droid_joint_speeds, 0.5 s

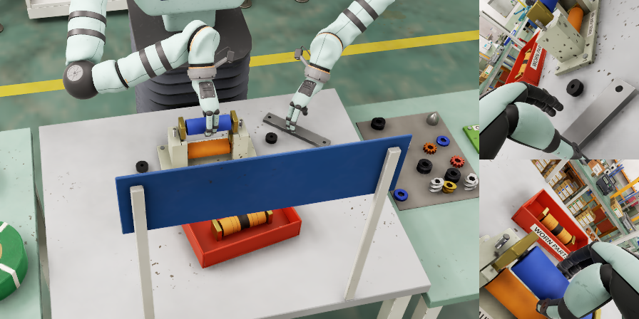R joints 61 28 -53 119 83 -143 130, 442 -32 115, 0 -6 -100, 100 1 0, 31, tips 13 16 104, 17 59 105, 4 60 106. L joints 91 82 -119 132 23 -29 79, 392 212 41, 7 0 -100, -71 70 -5, 65, tips 12 1 105, 18 -75 106, 3 -78 105. Torso joints 242. Base. Camera 1574 -273 1263, -65 19 -74, 22 97 5

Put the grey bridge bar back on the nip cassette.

[-0.03, -0.01, -0.02, -0.01, -0.08, 0.05, -0.05, 0.81, 0.000, 0.000, 0.000, 0.000, 0.000, 0.000, 0.000, 0.000, 0.000, -0.07, -0.15, -0.01, -0.17, 0.05, 0.08, -0.02, 0.40, 0.000, -0.007, 0.000, 0.000, 0.009, 0.000, 0.000, 0.013, 0.000, 0.000, 0.000, 0.000, 0.000]
